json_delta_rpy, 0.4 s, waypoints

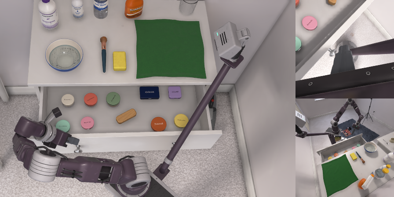R 377 28 965, -33 -44 -83, -89 -14 43, 0. Camera -34 312 2328, 22 -40 -89, -75 -65 11

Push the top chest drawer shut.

{"arm": {"position": {"x": -7.6, "y": 7.3, "z": -67.2}, "rotation": {"roll": -7.0, "pitch": -9.2, "yaw": 11.1}}}
